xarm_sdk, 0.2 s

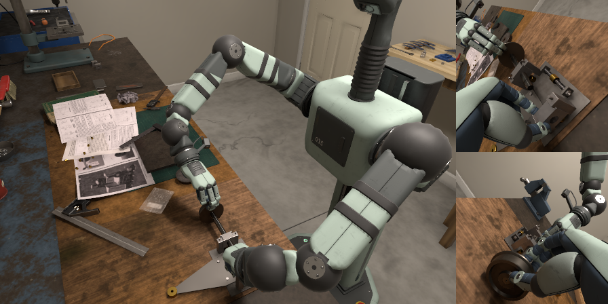R 506 5 961, 0 29 -96, -16 94 29, 11, tips 19 26 105, 19 51 103, 5 49 101, -8 34 55. L 518 204 939, 0 0 -100, 0 100 0, 5, tips 13 -27 104, 13 -50 106, 5 -37 56, -9 -34 50. Base. Camera 710 519 1544, -36 -71 -60, -90 45 0
right.set_servo_cartesian([506.1, 5.0, 961.1, 163.2, 2.6, -171.3])
right.set_gripper_position(117)
right.move_thumb(18.5, 26.5, 105.2)
right.move_index(19.0, 51.0, 103.1)
right.move_middle(4.6, 49.2, 101.2)
right.move_ring(-8.3, 34.1, 55.5)
left.set_servo_cartesian([518.3, 204.0, 938.9, -179.9, 0.1, 179.8])
left.set_gripper_position(48)
left.move_thumb(13.0, -26.6, 104.3)
left.move_index(13.0, -50.3, 105.5)
left.move_middle(5.4, -37.1, 55.9)
left.move_ring(-8.8, -34.4, 49.6)
base.move(0.0, 0.0, 0.0)

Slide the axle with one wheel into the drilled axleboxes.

right.set_servo_cartesian([506.7, 11.8, 959.9, 163.4, 2.4, -171.2])
right.set_gripper_position(0)
right.move_thumb(17.0, 49.7, 96.3)
right.move_index(18.0, 37.8, 98.5)
right.move_middle(4.3, 38.2, 95.1)
right.move_ring(-8.3, 34.2, 55.5)
left.set_servo_cartesian([518.5, 203.8, 938.9, -179.9, 0.1, 179.6])
left.set_gripper_position(0)
left.move_thumb(16.0, -53.2, 92.4)
left.move_index(19.1, -22.5, 91.1)
left.move_middle(5.4, -37.1, 55.0)
left.move_ring(-8.7, -35.2, 48.1)
